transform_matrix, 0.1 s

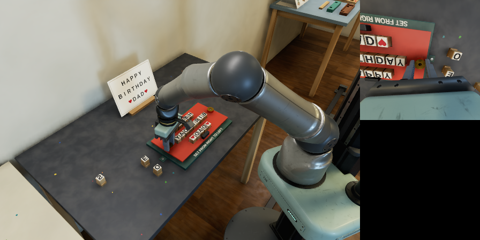R 391 -283 37, 0 1 -100, 75 67 1, 27. Base. Camera 594 367 786, -26 -69 -68, -93 36 0
matrix: -0.665 0.747 -0.001 0.391 0.747 0.665 0.013 -0.283 0.010 0.008 -1.000 0.037; gripper: 0.027
base: 0.000 0.000 0.000

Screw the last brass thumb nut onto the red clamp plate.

matrix: -0.665 0.747 -0.001 0.391 0.747 0.665 0.013 -0.283 0.010 0.008 -1.000 0.036; gripper: 0.038
